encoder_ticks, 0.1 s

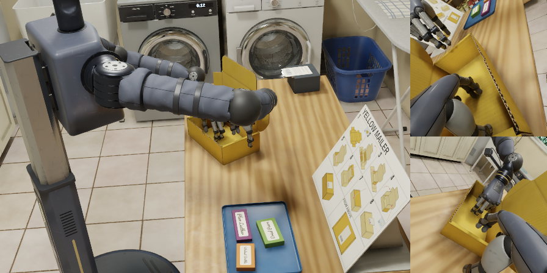R joints 81 47 -109 91 -57 40 112, 498 -149 107, 1 5 -100, 3 100 5, 73, tips 15 3 125, 24 91 126, 6 91 125, -10 41 65, -22 39 59. L joints 45 30 -68 81 -99 53 130, 492 52 17, 0 -1 -100, -7 100 -1, 59, tips 15 -9 124, 24 -84 125, 7 -83 125, -10 -40 65, -21 -39 59. Torso joints 755. Base. Camera -311 -1394 1084, 39 74 -55, 86 -51 -7
2967,2578,808,3080,1405,2506,3325,73,15,3,125,24,91,126,6,91,125,-10,41,65,-22,39,59,2557,2386,1270,2975,919,2656,3527,59,15,-9,124,24,-84,125,7,-83,125,-10,-40,65,-21,-39,59,755,0,0,2048

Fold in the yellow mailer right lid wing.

2942,2616,861,3015,1474,2581,3221,73,15,3,125,24,91,126,6,90,126,-10,41,66,-22,39,59,2543,2381,1272,2947,935,2645,3493,58,15,-10,124,24,-84,125,6,-83,125,-10,-40,64,-21,-39,59,754,0,0,2048
